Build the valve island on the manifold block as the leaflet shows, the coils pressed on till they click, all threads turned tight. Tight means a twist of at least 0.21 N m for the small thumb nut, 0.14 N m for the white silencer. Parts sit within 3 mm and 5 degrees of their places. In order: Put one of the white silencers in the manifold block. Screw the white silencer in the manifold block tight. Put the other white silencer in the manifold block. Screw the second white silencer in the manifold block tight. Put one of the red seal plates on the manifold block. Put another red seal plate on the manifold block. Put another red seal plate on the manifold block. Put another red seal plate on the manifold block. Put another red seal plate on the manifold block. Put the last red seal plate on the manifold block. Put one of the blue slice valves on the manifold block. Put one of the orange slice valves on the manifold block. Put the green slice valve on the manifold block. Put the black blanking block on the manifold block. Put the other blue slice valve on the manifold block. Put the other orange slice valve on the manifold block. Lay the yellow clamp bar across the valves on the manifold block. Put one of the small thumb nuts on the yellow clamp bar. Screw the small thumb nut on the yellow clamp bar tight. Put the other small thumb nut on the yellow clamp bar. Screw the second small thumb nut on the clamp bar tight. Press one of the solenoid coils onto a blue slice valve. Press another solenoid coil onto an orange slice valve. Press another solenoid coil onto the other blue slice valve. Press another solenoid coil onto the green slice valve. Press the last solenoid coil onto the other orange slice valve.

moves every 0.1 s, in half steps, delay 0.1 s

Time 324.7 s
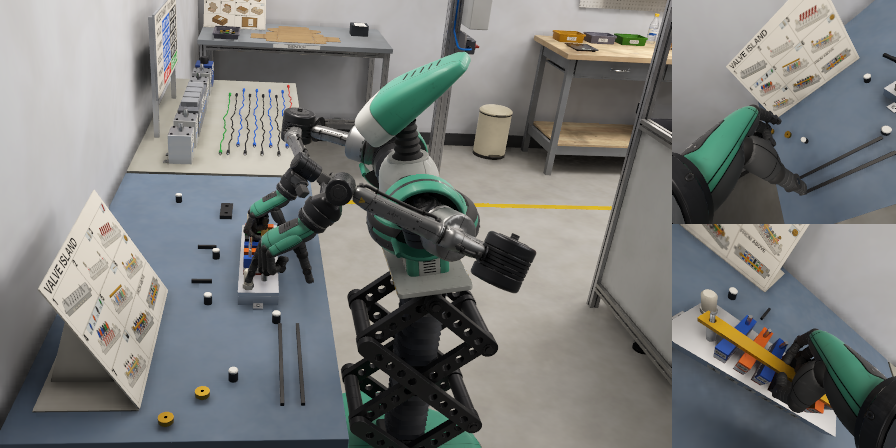C526 R467704641502600495401501485006t518532607i519560608m507545563r490543556l478542550e483655733 L483667535500600500600500509072t515512623i515395624m506456574r490460566l479461559e586646525

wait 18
Ri501492496 L499502499t500497501i500503501
R500500500t499503499i500496498 L488510489500498500500t500489502i500510502
Rt500499500i501500500 L475524477500494500500t499484501i500515501
Ri500501500 L457540461500490500500i500513500
Rt500498500i500502500 L447552449500488500500t500491500i500510500
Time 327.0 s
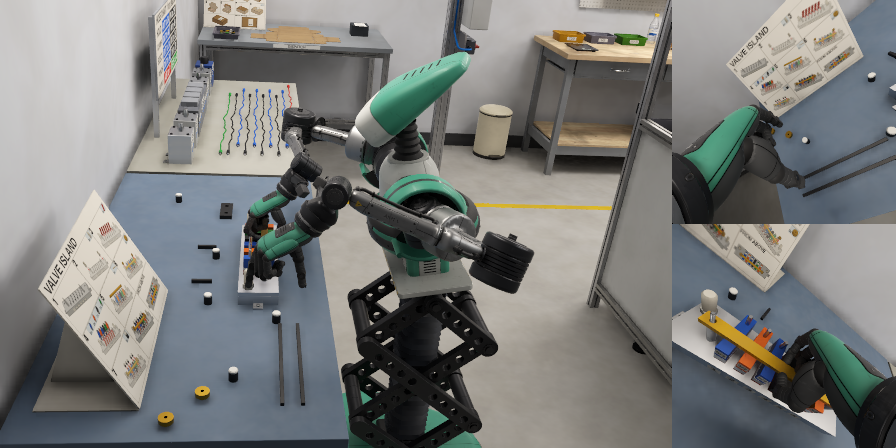C526 R467704641501600495401501485006t518531607i518560608m507545563r490543556l478542550e483655733 L480669533500600500599500511056t515502625i515405626m506456574r490460566l479461559e584646525

Rt500498500i500502500 L438560441500486500500t500490500i500511500
R500496500t500496501i500503500 L432564435499484501500t500486500i500512500
R500480500t499494501i499506500m500499505r500499502l500499501 L430568434499484501500t500495500i500503500
R497462503t499497499m500499506r500498506l501498505 L432568435499484501500t500501500i500501500
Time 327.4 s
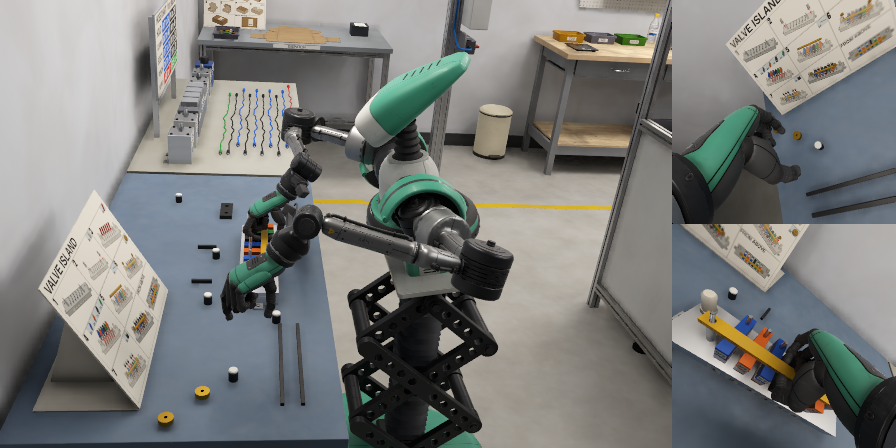C526 R467704641502600495401501485011t518528607i518563608m507545563r490543556l478542550e483655733 L467681521501600501598499520035t515488625i515420625m506456574r490460566l479461559e574649521

R491454513m500500507r500499504l500498504 L432566435499484501500t500499500i500503500
R481456526m500500506r500497504l501499506 L432564435497482500500
R464464551m500500505r500498504 L432566435496482502500t500496500
R450470573500502500500l501500504 L433564437497484503500t500497500i500504500
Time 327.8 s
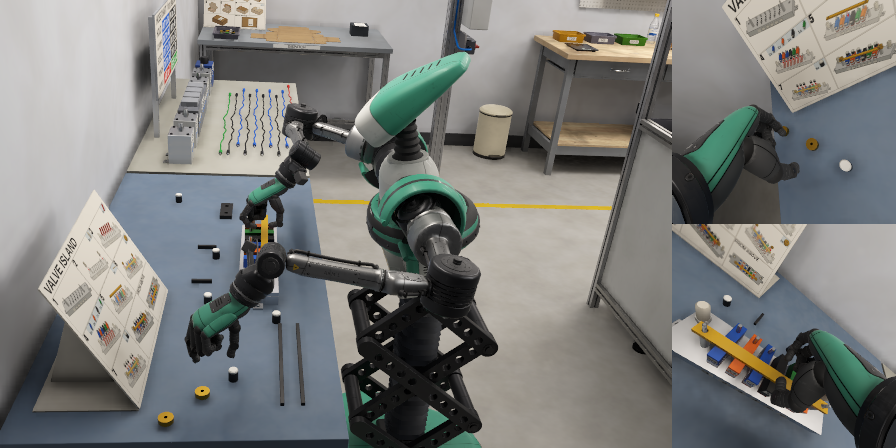C526 R465695644501600495401501485016t517525606i517568608m507544571r490541561l478540555e485652736 L453695508501600501595499532031t515485625i515424625m506456574r490460566l479461559e560658519

R443472589l500500502e552496574 L439556445499486501500t501490499i501510499m500500498r500500498l500500499
R445470596503502500500r500500502 L448548453499488501500t500498500i500501500m500501500r501500500l500500501
R452470603r500501501 L461536462496490502500i500497500m500500501r500500501l500500501
R460470607501502501500r500501501 L473524473r500500501
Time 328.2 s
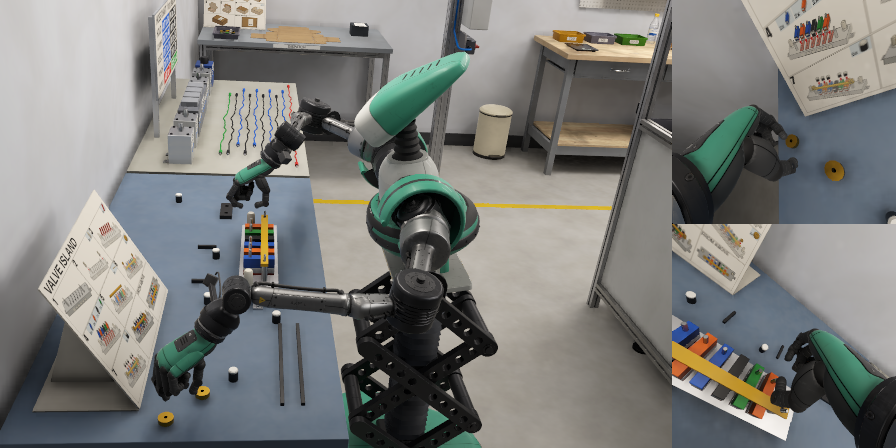C526 R454689661501600496401501486016t517525606i517568608m507544574r490539565l479539559e495651751 L440708496501600501591499541020t515478624i515430625m506456573r490460565l479461559e545667521

R467470611 L485510487499496501500i500497500
R476470613501502501500r500500501
R486470614
R494470614503502500500 L501498499
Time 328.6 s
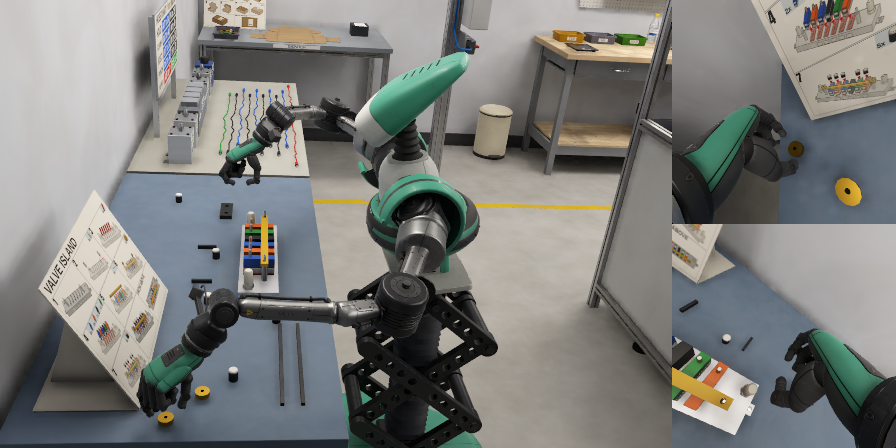C526 R447683685501600497401500487016t517525606i517568608m507544574r490540566l479539559e510653764 L436711493500600501590499544026t515481625i515425625m506456575r490460566l479461560e540670522

R505470613
R515470611501502501500
R526470611501504501500
R535470610
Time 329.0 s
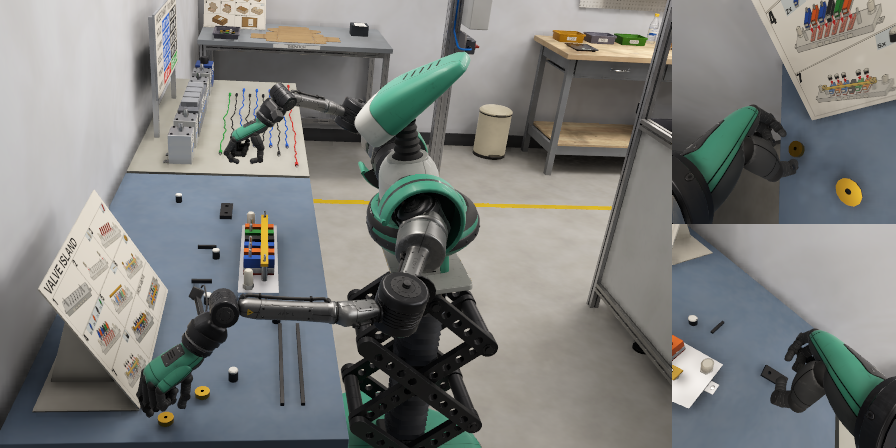C526 R447677709500600498401500489016t517525606i517568608m507544574r490540566l479539559e528655772 L436711493500600500590500544026t515481625i515425625m506456575r490460566l479461560e541670522

R542470606
R546472601503502500500e577516511
R547474591e565520505
R545478576
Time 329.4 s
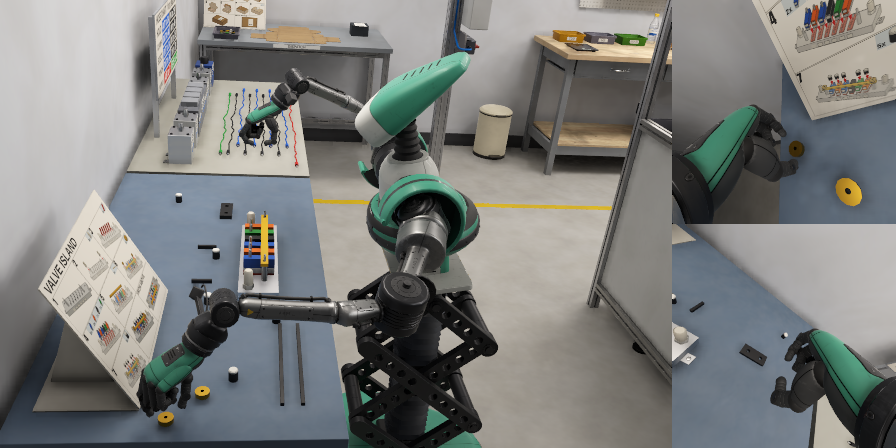C526 R456670732500600499400500491016t517525606i517568608m507544574r490540566l479539559e546658776 L436711493500600500590500544026t515481625i515425625m506456575r490460566l479461560e541670522

R535484554
R524490536 L500502500
R512494519
R505498507
